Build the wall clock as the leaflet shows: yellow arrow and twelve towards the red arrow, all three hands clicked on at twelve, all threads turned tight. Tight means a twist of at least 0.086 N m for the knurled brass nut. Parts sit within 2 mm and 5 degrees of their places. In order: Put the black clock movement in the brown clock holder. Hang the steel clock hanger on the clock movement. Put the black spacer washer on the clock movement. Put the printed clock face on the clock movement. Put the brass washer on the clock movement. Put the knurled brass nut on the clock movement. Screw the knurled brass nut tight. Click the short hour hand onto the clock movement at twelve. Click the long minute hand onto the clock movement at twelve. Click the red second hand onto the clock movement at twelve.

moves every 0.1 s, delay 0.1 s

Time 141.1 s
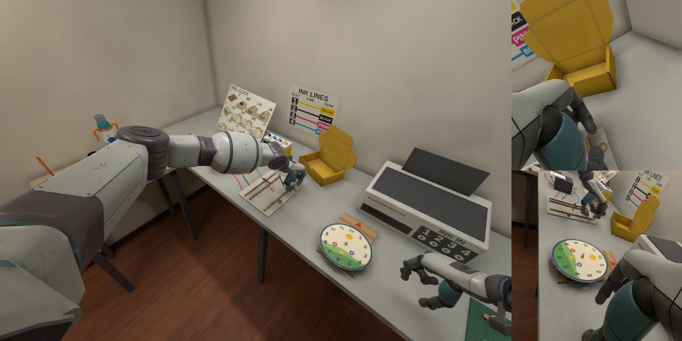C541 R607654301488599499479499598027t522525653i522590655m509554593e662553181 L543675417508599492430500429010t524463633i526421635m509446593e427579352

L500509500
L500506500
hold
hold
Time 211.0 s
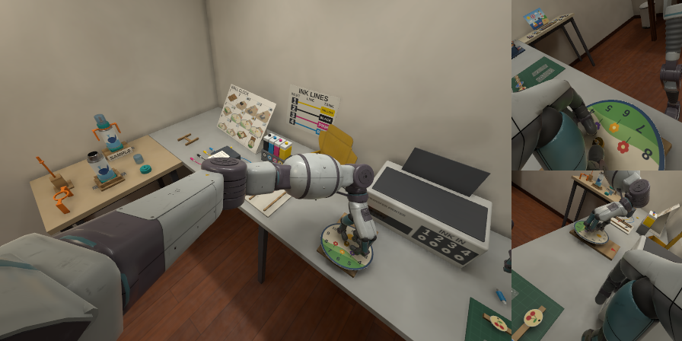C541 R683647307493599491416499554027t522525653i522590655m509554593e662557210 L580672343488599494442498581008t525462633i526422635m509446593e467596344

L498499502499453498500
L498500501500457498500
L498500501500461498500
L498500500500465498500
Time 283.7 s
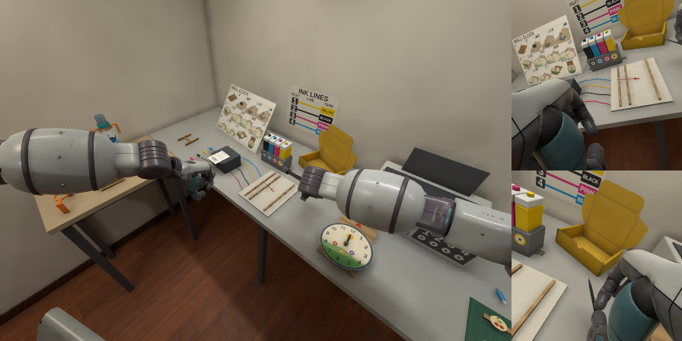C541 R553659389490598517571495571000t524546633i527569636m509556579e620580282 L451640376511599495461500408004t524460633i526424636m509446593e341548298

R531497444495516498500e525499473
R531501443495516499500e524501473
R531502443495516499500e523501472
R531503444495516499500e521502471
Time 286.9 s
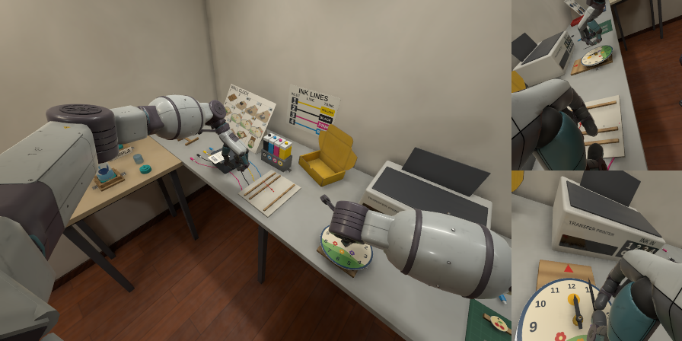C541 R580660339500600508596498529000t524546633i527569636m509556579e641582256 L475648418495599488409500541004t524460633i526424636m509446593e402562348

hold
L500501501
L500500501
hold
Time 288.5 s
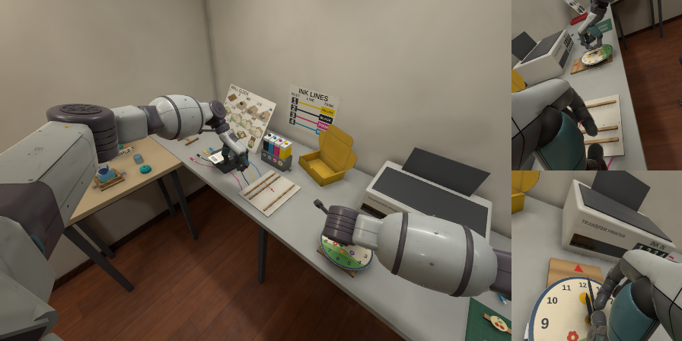C541 R579666343503600509594494535000t524545633i528569635m509556579e638584259 L475648418495599489409500541004t524460633i526424636m509446593e402562348

R500504500
hold
hold
hold
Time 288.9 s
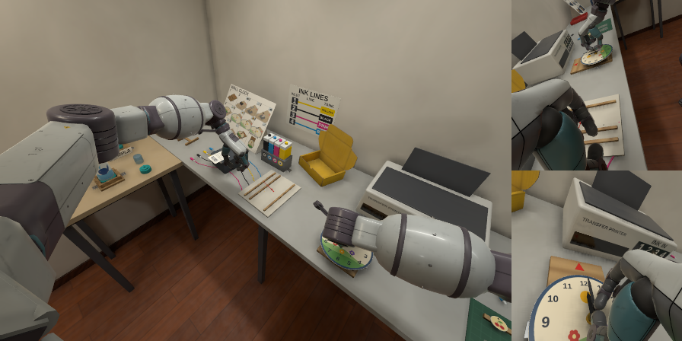C541 R579667343503600509594494535000t524545633i528569635m509556579e638585259 L475648418495599489409500541004t524460633i526424636m509446593e402562348

R500500499498500501500
R500501499497500503500
R500501500497500502500e501496501
R500502500
R500502500
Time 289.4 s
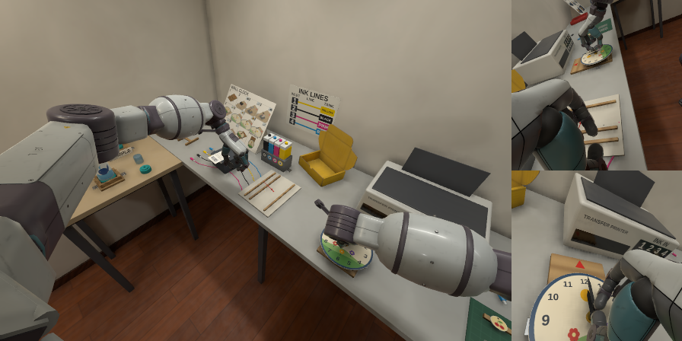C541 R579667342501600505594497535000t524545633i528569635m509556579e638584259 L475648418495599489409500541004t524460633i526424636m509446593e402562348

R500502499
hold
R501502500
hold
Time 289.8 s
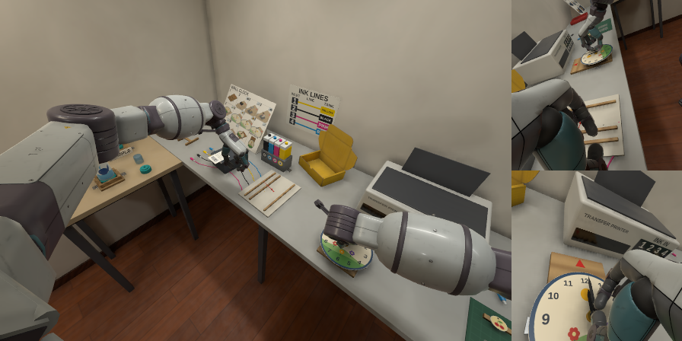C541 R579668342501600505594497535000t524545633i528569635m509556579e638584259 L475648418495599489409500541004t524460633i526424636m509446593e402562348

R501502501
hold
R500502501
R500503500
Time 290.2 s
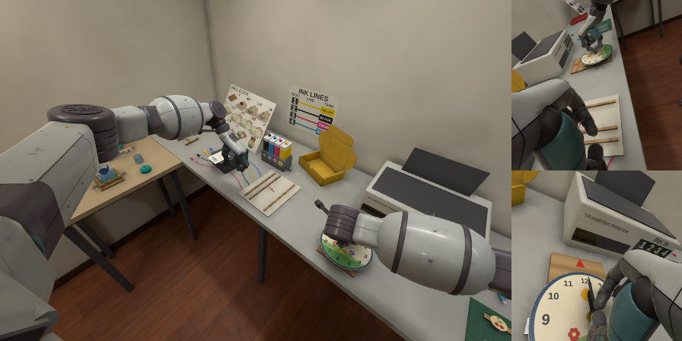C541 R579668342501600505594497535000t524545633i528569635m509556579e638584259 L475648418495599489409500541004t524460633i526424636m509446593e402563348

hold
R500503500t501507497i501494497
hold
R500504500
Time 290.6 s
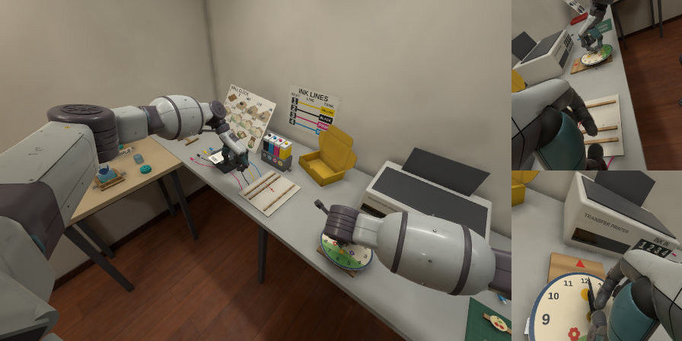C541 R579668342501600506594497535000t524545633i528569635m509556579e638584259 L475648418495599489409500541004t524460633i526424636m509446593e402563348

hold
hold
R500502500
R500500500
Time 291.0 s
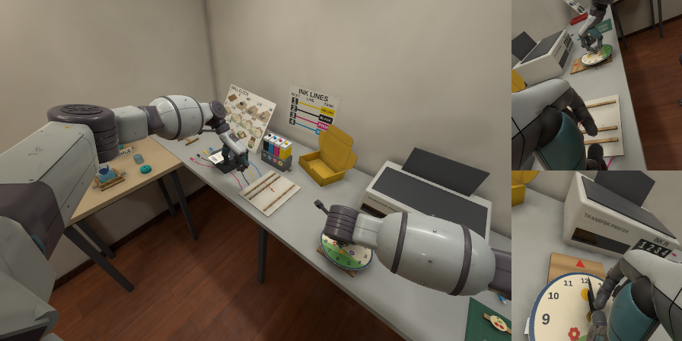C541 R579668342501600506594497535000t524545633i528569635m509556579e638584259 L475648418495599489409500541004t524460633i526424636m509446593e402563348

R501497501
R501495501
hold
R500500500
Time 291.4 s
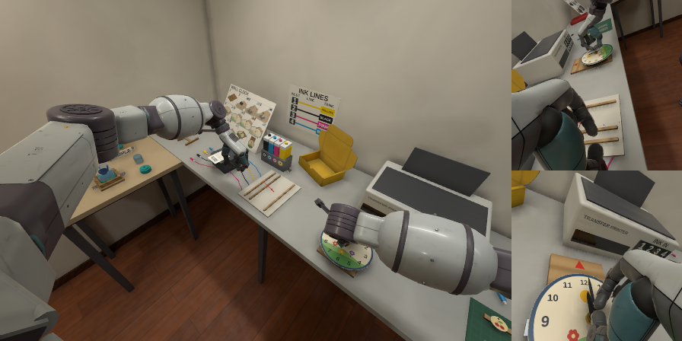C541 R579667342501600505594497535000t525546633i528569635m509556579e638584259 L475648418495599489409500541004t524460633i526424636m509446593e402562348

R500502500
R500502500
hold
hold
hold
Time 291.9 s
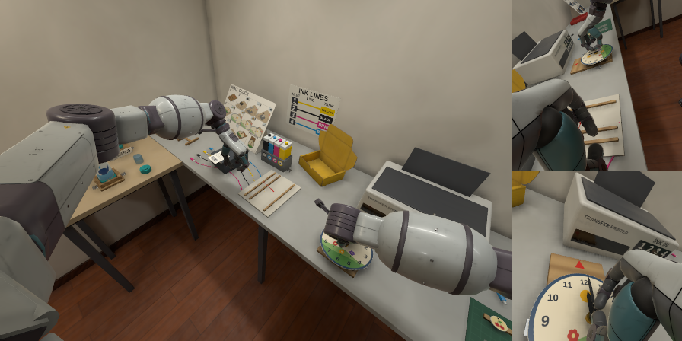C541 R579667342501600505594497535000t525546633i528569635m509556579e638584259 L475648418495599489409500541004t524460633i526424636m509446593e402562348

R500501499
hold
R501502499
R501502500
R500503500
hold
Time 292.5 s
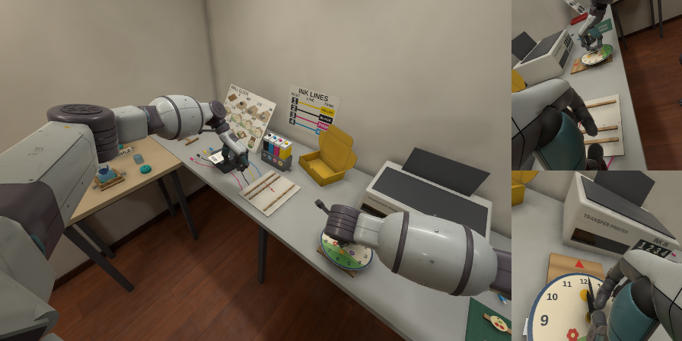C541 R580668342501600505594497535000t525546633i528569635m509556579e638584258 L475648418495599489409500541004t524460633i526424636m509446593e402562348

R500502499
hold
R501502500
R500502501
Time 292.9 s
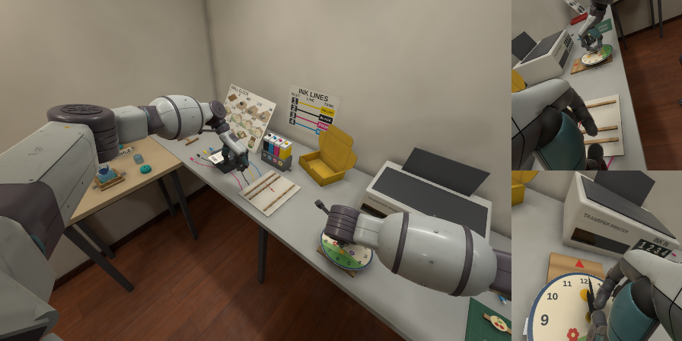C541 R580668342501600506594497535000t525546633i528569635m509556579e638584258 L475648418495599489409500541004t524460633i526424636m509446593e402562348

hold
R499503501
hold
R499500499
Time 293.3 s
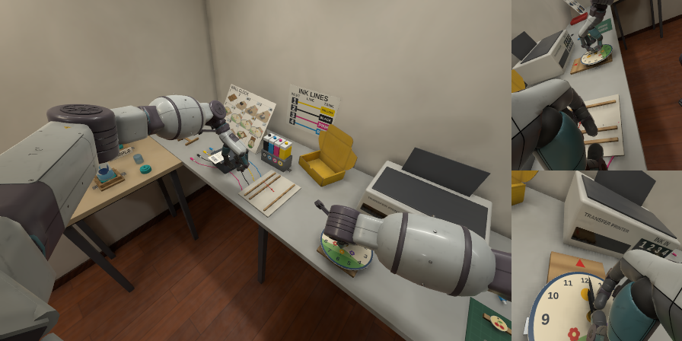C541 R579669342501600505594497535000t524546633i528569635m509556579e638585259 L475648418495599489409500541004t524460633i526424636m509446593e402562348

hold
R501501499
hold
hold
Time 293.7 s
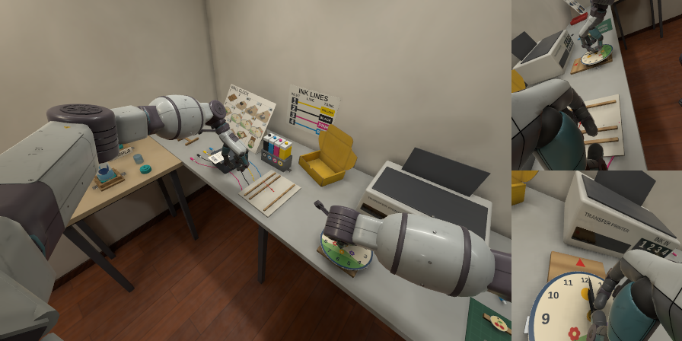C541 R579669342501600505594497535000t524546633i528569635m509556579e638585258 L475648418495599489409500541004t524460633i526424636m509446593e402562348

hold
R500501501
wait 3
R500501500500501500500
R500502500500502500500e499499502
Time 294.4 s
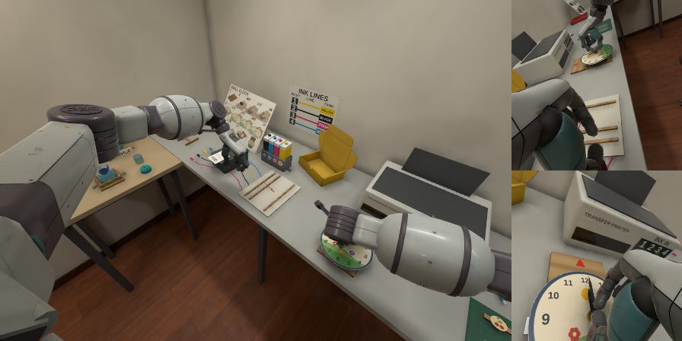C541 R580669342501600505594497535000t524546633i528569635m509556579e638585259 L475648418495599489409500541004t524460633i526424636m509446593e402562348

R500503500
R500504500
R500506500
R500507500
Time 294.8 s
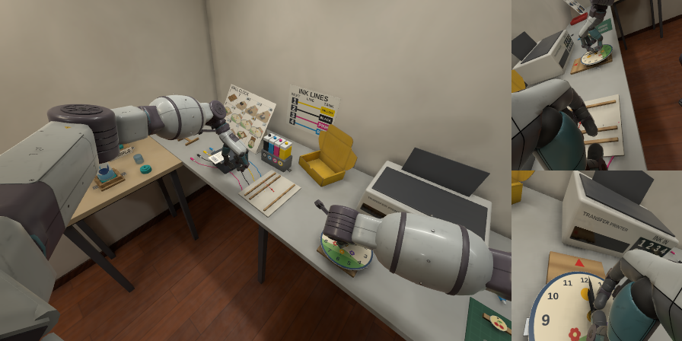C541 R580669343501600506594497533000t525546633i528569635m509556579e638585259 L475648418495599489409500541004t524460633i526424636m509446593e402563349

R500508500
R500509500
R500509500
hold
R500509500
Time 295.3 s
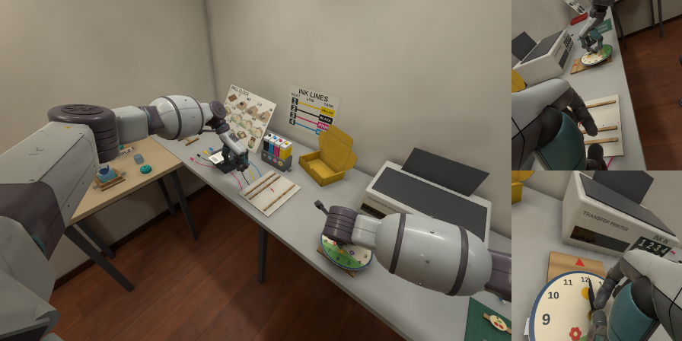C541 R580670343501600506594497533000t524546632i529569634m509556579e638585259 L475648418495599489409500541004t524460633i526424636m509446593e403563349

hold
R500506500
R500503500
R500501500
R500499500
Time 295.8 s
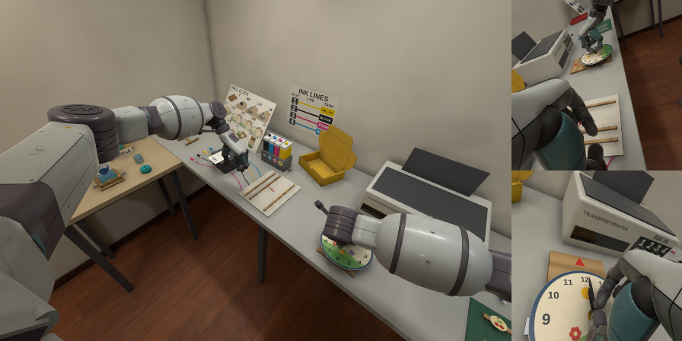C541 R580669342501600506594497533000t524546633i528569635m509556579e638585259 L475648418495599489409500541004t524460633i526424636m509446593e402563348

R500498500
R500498500
R500498501
hold
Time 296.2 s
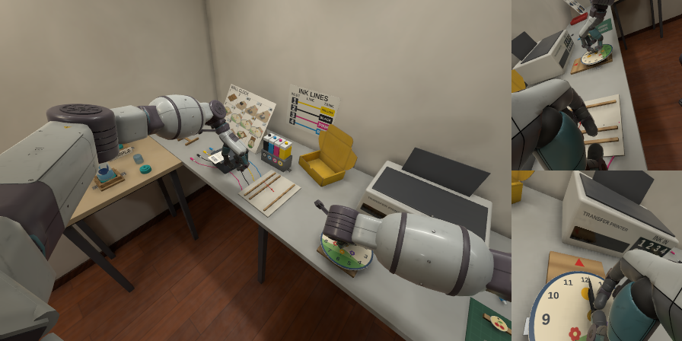C541 R580669342501600505594497533000t525546633i528569635m509556579e638585259 L475648418495599489409500541004t524460633i526424636m509446593e402562348

hold
hold
R500500499500503500500
R500500499500505500500
R499501500500506500500e497501505
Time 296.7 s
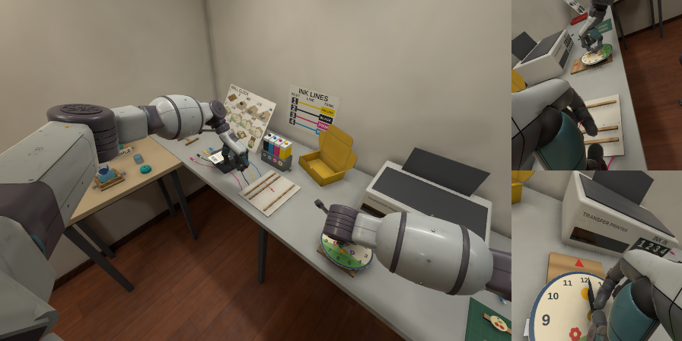C541 R580668342501600505595497532000t524546633i528569635m509556579e637585259 L475648418495599489409500541004t524460633i526424636m509446593e402562348

R500501500500505500500
R500502500
hold
hold
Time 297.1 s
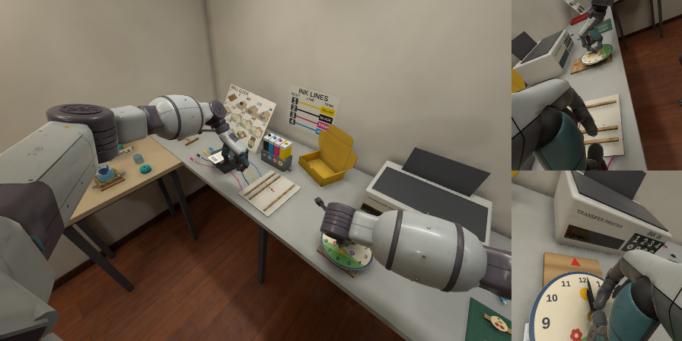C541 R580669342502600505597497526000t524546633i528569635m509556579e636586260 L475648418495599489409500541004t524460633i526424636m509446593e402562348

hold
R500501500
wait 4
R500502500
hold
hold
Rt501504498i500496498
R500501500t500500501i500499500
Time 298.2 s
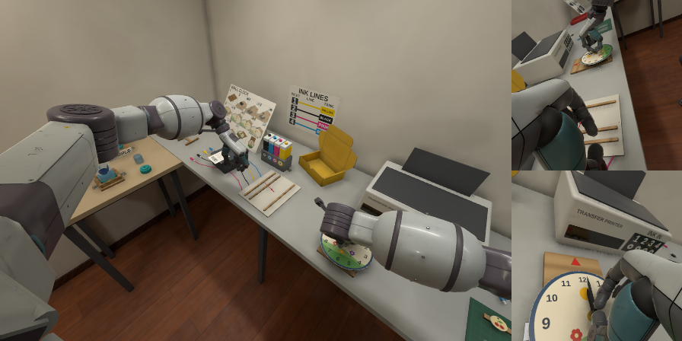C541 R580669342502600505597497526000t524546633i528569635m509556579e636586260 L475648418495599489409500541004t524460633i526424636m509446593e402562348

Rt500499500i500501500
hold
Rt500498500i500502500
Rt500497500i500502500
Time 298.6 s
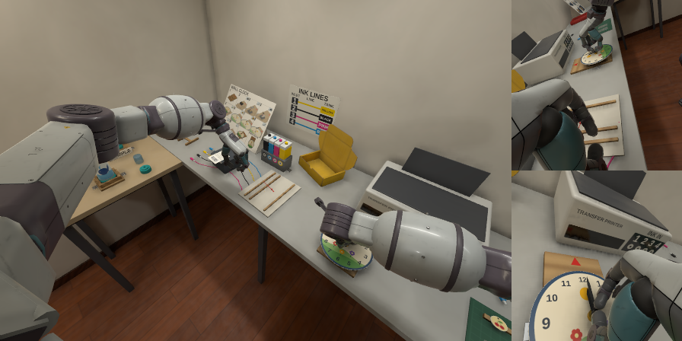C541 R579669342502600505597497526000t524545633i528570635m509556579e636586260 L475648418495599489409500541004t524460633i526424636m509446593e402562348

Rt500494500i500505500
Rt500494500i500506500
Rt500495501
Ri500502501
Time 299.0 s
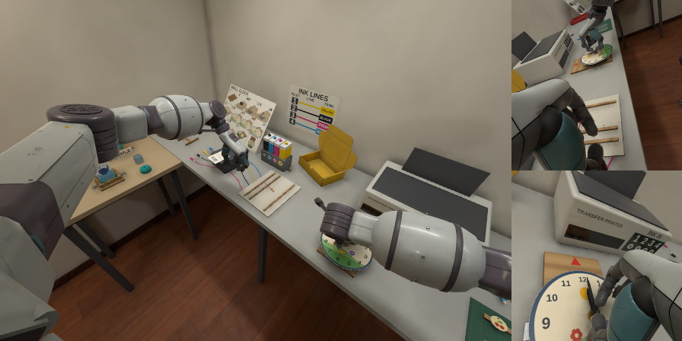C541 R579669342502600505597497526004t524540632i528575635m509556579e636586260 L475648418495599489409500541004t524460633i526424636m509446593e402562348

hold
Ri499499501
hold
Ri500499500
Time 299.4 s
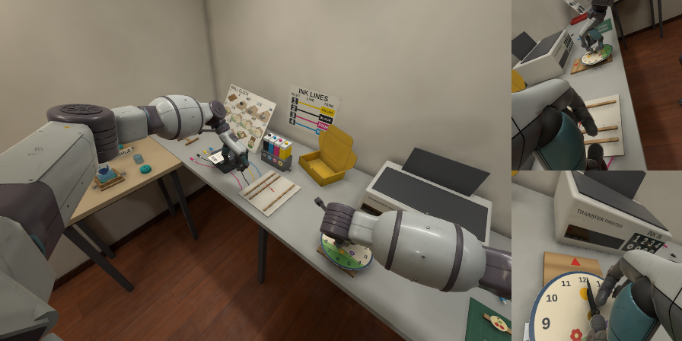C541 R579669342502600505597497526006t524539633i528575635m509556579e636586260 L475648418495599489409500541004t524460633i526424636m509446593e402562348

R500500500
Rt500500501
R500498500
R500495500
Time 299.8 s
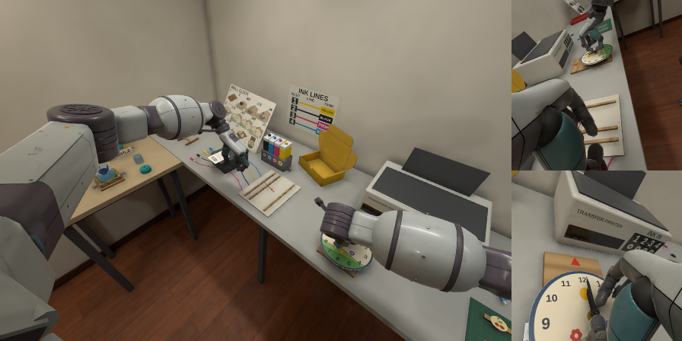C541 R579669342502600505597497526006t524539633i528575635m509556579e636586260 L475648418495599489409500541004t524460633i526424636m509446593e402562348

R500492500t501501500m500499502
R500491500t500502500i499501500m500499507
R500492500t500502499m500500507
R500493500m499500508
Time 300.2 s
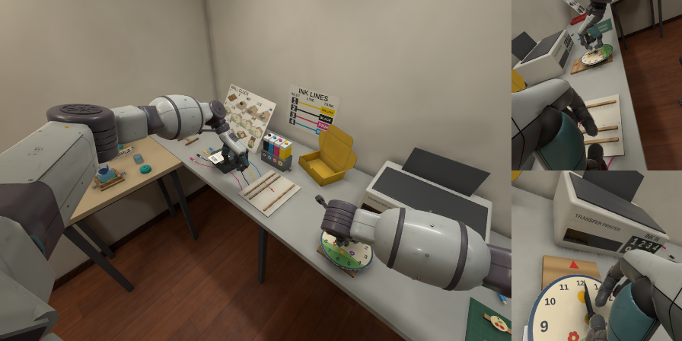C541 R579666342502600506597497526004t524540634i528575635m509554583e637585260 L475648418495599489409500541004t524460633i526424636m509446593e402562348

R500495500i499500500m499500507
Rm500500506
hold
hold
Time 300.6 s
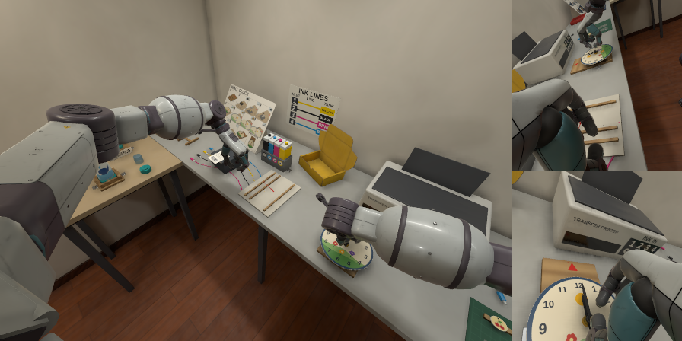C541 R580664342502600505597497526003t524541633i526576635m509554592e637584260 L475648418495599489409500541004t524460633i526424636m509446593e402562348

R493496509501494500500t500501500i500499500
R484492519502488500500e496491511
R475490531503482500500e492488518
R470491539504478500500e489489521
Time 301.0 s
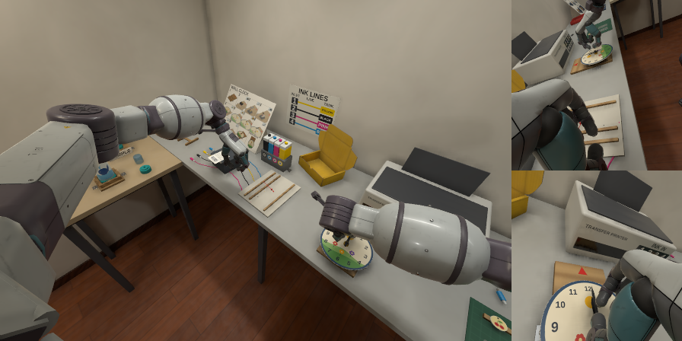C541 R575662347501600507593496536002t524542633i527575635m509555593e636583262 L475648418495599489409500541004t524460633i526424636m509446593e402562348

R464494546504475500500e486491522
R461495550505473501500e484492523
R459496552506473502500e484493522
R459498552506472503500e484495521
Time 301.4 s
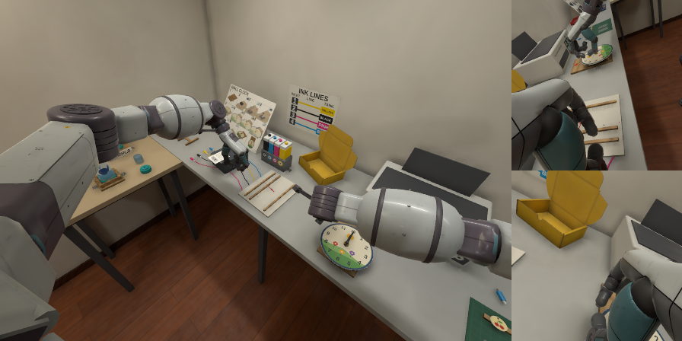C541 R558659369497599512572494569002t524542633i527575635m509555593e629578274 L475648418495599489409500541004t524460633i526424636m509446593e402562348

R459499553505472503500e483496520
R460499554505472503500e481496520
R460500553505473504500e479497520
R460502553505472505500e476498521
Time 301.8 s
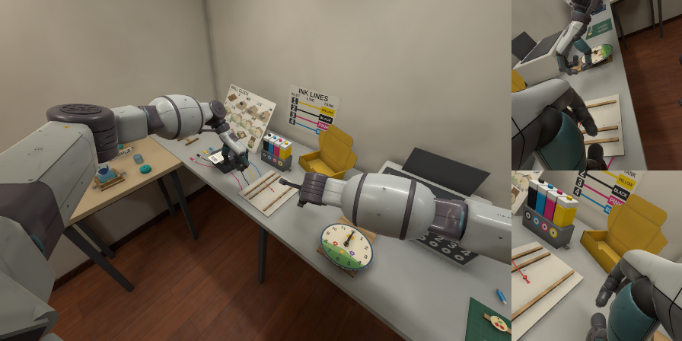C541 R543659388490598514544492589002t524542633i527575635m509555593e622576281 L475648418495599489409500541004t524460633i526424636m509446593e402562348

R461503553505472505500e473498523
R462504551505473505500e469495525
R468506543504476505500e469494524
R475504534504480505500e472492520
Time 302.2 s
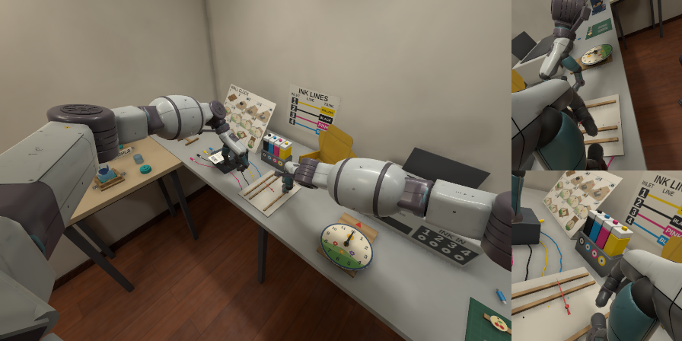C541 R527661409480597513508489599002t524542633i527575635m509555593e610574292 L475648418495599489409500541004t524460633i526424636m509446593e402562348

R487503519503489503500e483495512
R496500507502496502500e495499504
Re501503499
hold
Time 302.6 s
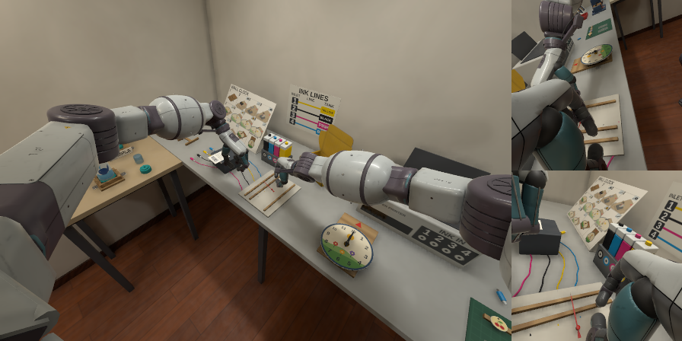C541 R522662415475596512494487599002t524542633i527575635m509555593e602571298 L475648418495599489409500541004t524460633i526424636m509446593e402562348

hold
R496512500500502500500
R491524500499503500500
R488531500499504500500
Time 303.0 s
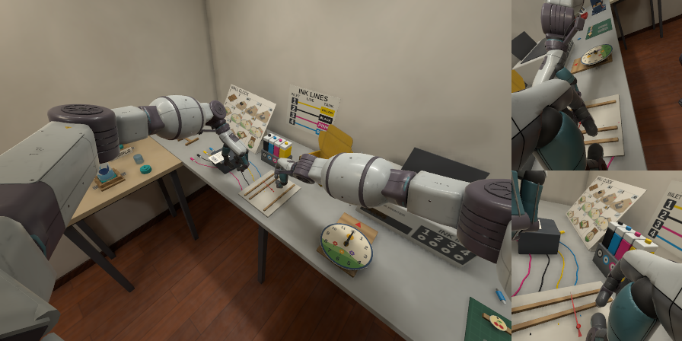C541 R521665416475596512496486599002t524542633i527575635m509555593e602573298 L475648418495599489409500541004t524460633i526424636m509446593e402563348

R490528501500504499500
R493523501
R496517501e491511501
R498510501e494505501
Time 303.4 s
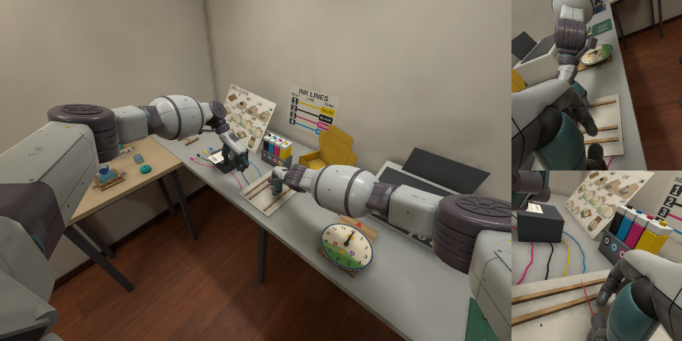C541 R517676416476596512500487599002t524542633i527575635m509555593e595583298 L475648418495599489409500541004t524460633i526424636m509446593e402562348

R499507501e497504500
Re499503500
hold
hold
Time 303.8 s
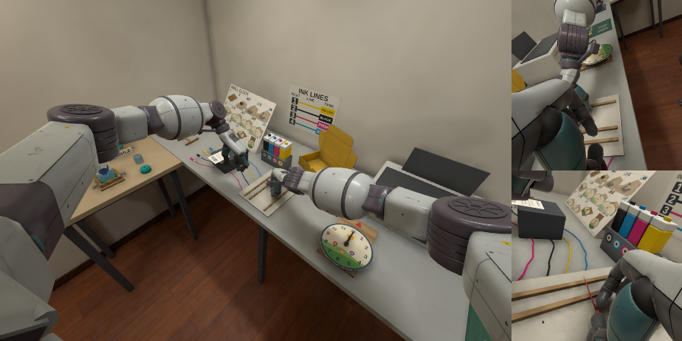C541 R517678416476596513500487599002t524542633i527575635m509555593e594584298 L475648418495599489409500541004t524460633i526424636m509446593e402562348

hold
hold
hold
Rt500503500i500496500
Rt500504500i501495500
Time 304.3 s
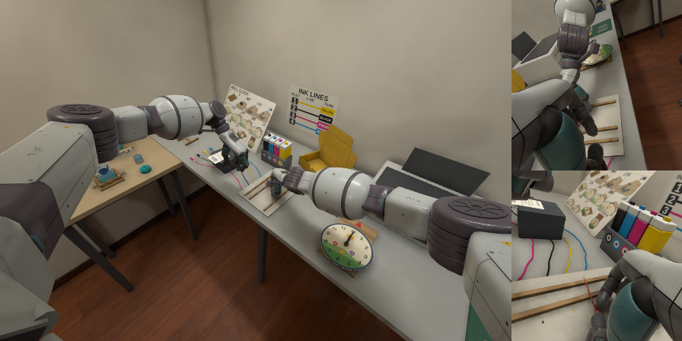C541 R517677416476596513500487599002t524542633i527575635m509555593e594584298 L475648418495599489409500541004t524460633i526424636m509446593e402562348

Rt500504500i501495500
Rt500504500i501495500
Ri500495500
Rt500503500
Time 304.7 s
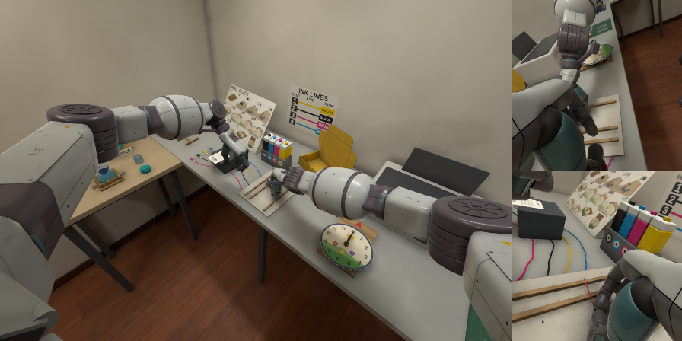C541 R517677416476596513500487599000t524547633i528568636m509555593e594584298 L475648418495599489409500541004t524460633i526424636m509446593e402562348

Rt500500499i500499499
Rt501503498i501497497m500500497
Ri501496497m500499496
Rt501504498m500500496
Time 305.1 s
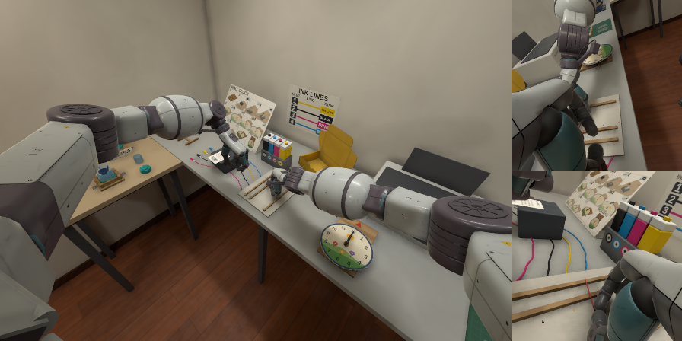C541 R517677416476596513500487599000t524546633i528568636m509554590e594584298 L475648418495599489409500541004t524460633i526424636m509446593e402562348

Rm500500496
Rm500500496
Rt500504498m500500496
hold
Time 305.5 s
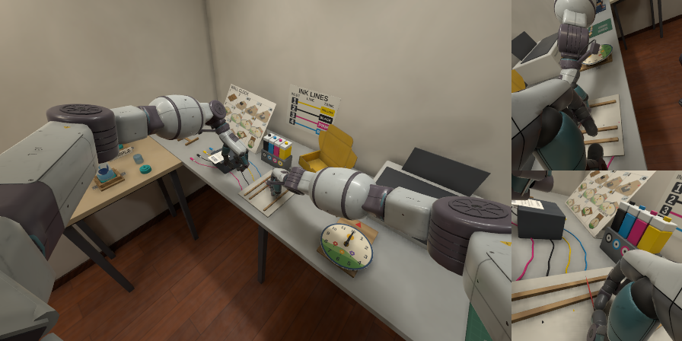C541 R517677416476596513500487599000t524546633i528568636m509554586e594584298 L475648418495599489409500541004t524460633i526424636m509446593e402562348

Rm500500496
hold
Rm500500496
hold
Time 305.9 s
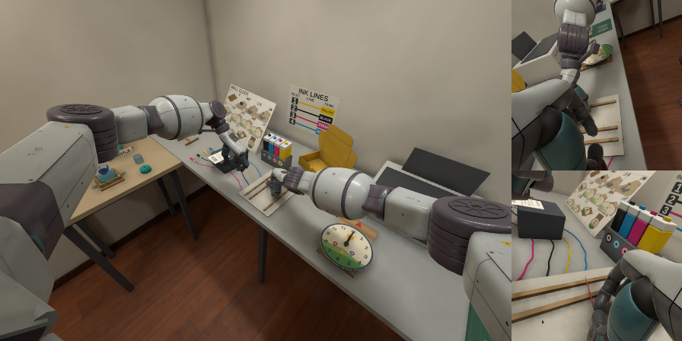C541 R517677416476596513500487599000t524546633i528568636m509555581e594584298 L475648418495599489409500541004t524460633i526424636m509446593e402562348

Rm500501498
hold
hold
R500499500
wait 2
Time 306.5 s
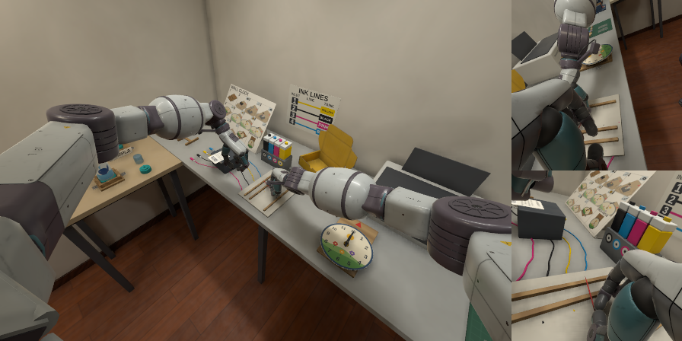C541 R517677416476596513500487599000t524546633i528568636m509555579e594584298 L475648418495599489409500541004t524460633i526424636m509446593e402562348

hold
R500496500
R500491500
R501486499500501500500
R502485498500502500500
